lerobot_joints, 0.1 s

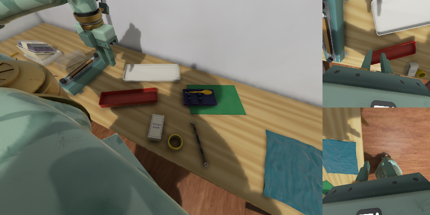R joints 136 96 -89 130 -130 139 -143, 402 -417 175, -1 0 -100, -81 -58 0, 40. L joints 105 109 -68 131 -120 121 4, 369 457 144, -1 -1 -100, 37 -93 0, 24. Torso joints 73. Base. Camera 253 49 422, 36 37 -86, 72 -69 0
{"right_j1.pos": 136.2, "right_j2.pos": 95.8, "right_j3.pos": -88.7, "right_j4.pos": 130.0, "right_j5.pos": -129.9, "right_j6.pos": 139.4, "right_j7.pos": -142.6, "right_grip.pos": 36, "left_j1.pos": 105.0, "left_j2.pos": 108.8, "left_j3.pos": -68.1, "left_j4.pos": 131.0, "left_j5.pos": -120.2, "left_j6.pos": 120.8, "left_j7.pos": 3.7, "left_grip.pos": 22, "t1.pos": 72.6, "forward.pos": 0.0, "left.pos": 0.0, "turn_left.pos": 0.0}

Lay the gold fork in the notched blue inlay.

{"right_j1.pos": 136.2, "right_j2.pos": 95.7, "right_j3.pos": -88.7, "right_j4.pos": 130.0, "right_j5.pos": -129.9, "right_j6.pos": 139.3, "right_j7.pos": -142.5, "right_grip.pos": 36, "left_j1.pos": 106.1, "left_j2.pos": 112.2, "left_j3.pos": -68.5, "left_j4.pos": 131.4, "left_j5.pos": -119.5, "left_j6.pos": 121.7, "left_j7.pos": 3.9, "left_grip.pos": 22, "t1.pos": 72.6, "forward.pos": 0.0, "left.pos": 0.0, "turn_left.pos": 0.0}
